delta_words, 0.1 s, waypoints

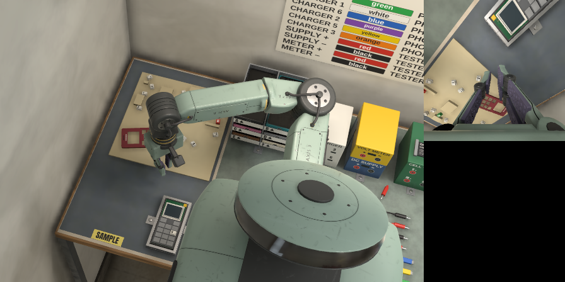R -45 1452 787, 0 100 -1, -86 0 -52, 13. Base. Camera 1525, 5 86 51, 100 -5 0

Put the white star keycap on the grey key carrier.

R left 5 away 35 cw 12 B499500500
